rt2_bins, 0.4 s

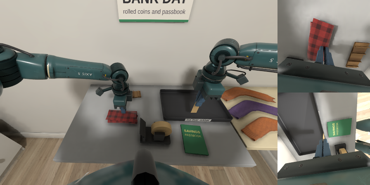R 432 -223 917, 0 -1 -100, -100 0 0, 1. L 460 89 819, -1 -1 -100, 100 -1 -1, 6. Base. Camera 112 3 1268, 72 3 -69, 4 -100 0

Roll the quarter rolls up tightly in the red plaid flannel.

0 128 128 128 128 128 128 255 106 129 141 128 128 128 237 128 128 128
